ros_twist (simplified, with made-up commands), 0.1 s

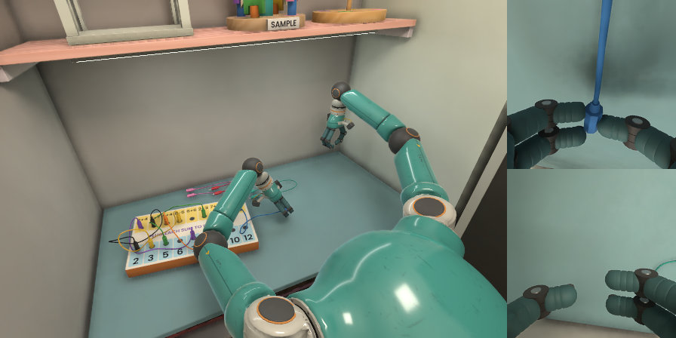R 601 -454 174, 0 1 -100, -3 100 1, 22, tips 0 -20 129, 12 19 131, -12 19 131. L 510 -129 40, -25 -46 -85, 96 -26 -14, 8, tips 0 13 130, 12 -12 130, -12 -11 131. Base. Camera -77 373 716, 72 -44 -54, -55 -84 -4

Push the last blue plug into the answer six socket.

right_twist: {linear: {x: 0.000, y: 0.000, z: 0.000}, angular: {x: 0.00, y: 0.00, z: 0.00}}
right_gripper: {position: 0.022}
right_thumb: {thumb_x: 0.000, thumb_y: 0.000, thumb_z: 0.000}
right_index: {index_x: 0.000, index_y: 0.000, index_z: 0.000}
right_middle: {middle_x: 0.000, middle_y: 0.000, middle_z: 0.000}
left_twist: {linear: {x: 0.000, y: 0.000, z: 0.000}, angular: {x: 0.00, y: 0.00, z: 0.00}}
left_gripper: {position: 0.000}
left_thumb: {thumb_x: 0.000, thumb_y: 0.000, thumb_z: 0.000}
left_index: {index_x: 0.000, index_y: 0.000, index_z: 0.000}
left_middle: {middle_x: 0.000, middle_y: 0.000, middle_z: 0.000}
cmd_vel: {linear: {x: 0.000, y: 0.000}, angular: {z: 0.00}}
